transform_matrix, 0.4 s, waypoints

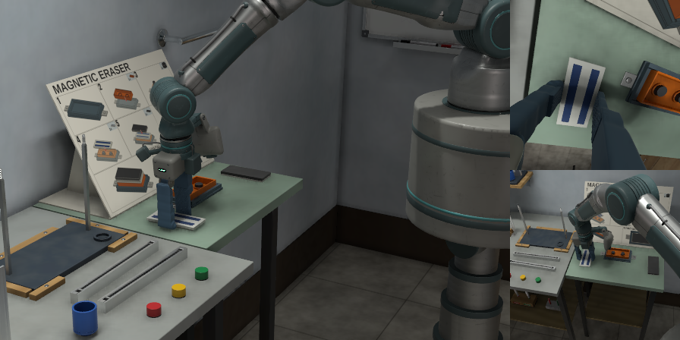R 309 614 16, 6 -12 -99, 40 -90 14, 50. Camera -1017 1556 691, 71 -61 -34, -65 -76 2
matrix: 0.913 0.404 0.063 0.309 0.409 -0.904 -0.123 0.614 0.007 0.138 -0.990 0.016; gripper: 0.050

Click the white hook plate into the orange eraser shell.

matrix: 0.912 0.405 0.061 0.310 0.409 -0.903 -0.130 0.613 0.002 0.143 -0.990 0.027; gripper: 0.041
